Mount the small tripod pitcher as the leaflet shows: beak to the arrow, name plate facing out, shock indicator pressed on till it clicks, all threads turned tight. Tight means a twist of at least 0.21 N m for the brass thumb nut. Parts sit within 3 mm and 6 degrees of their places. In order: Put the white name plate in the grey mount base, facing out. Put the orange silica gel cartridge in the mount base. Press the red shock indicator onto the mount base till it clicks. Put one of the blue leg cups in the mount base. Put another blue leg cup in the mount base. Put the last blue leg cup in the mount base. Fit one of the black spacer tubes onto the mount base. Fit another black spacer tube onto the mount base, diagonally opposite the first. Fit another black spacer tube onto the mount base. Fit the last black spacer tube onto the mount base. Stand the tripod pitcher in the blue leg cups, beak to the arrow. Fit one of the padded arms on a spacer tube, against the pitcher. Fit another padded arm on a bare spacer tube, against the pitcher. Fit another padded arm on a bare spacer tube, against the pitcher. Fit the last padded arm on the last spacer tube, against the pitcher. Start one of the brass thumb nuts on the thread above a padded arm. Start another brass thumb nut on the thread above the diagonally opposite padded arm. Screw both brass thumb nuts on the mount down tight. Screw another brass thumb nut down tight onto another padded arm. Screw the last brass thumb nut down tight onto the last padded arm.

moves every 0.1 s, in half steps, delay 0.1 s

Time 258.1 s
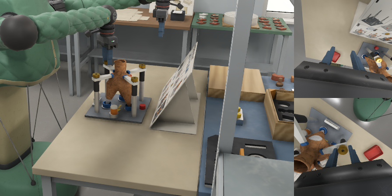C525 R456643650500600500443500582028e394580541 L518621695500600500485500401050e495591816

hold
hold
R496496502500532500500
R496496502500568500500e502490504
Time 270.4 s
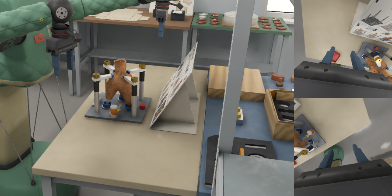C525 R427621558500600500452500412060e309598524 L518621695500600500485500401050e495591816

hold
hold
hold
hold
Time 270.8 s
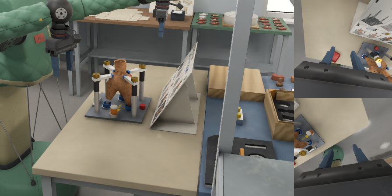C525 R426621557500600500452500412060e309598524 L518621694500600500485500401050e495591816

hold
hold
hold
hold
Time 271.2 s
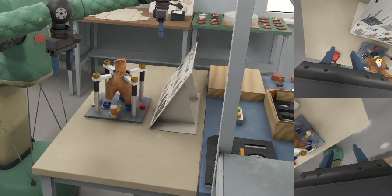C525 R426621557500600500452500412060e309598524 L518621694500600500485500401050e495591816

done
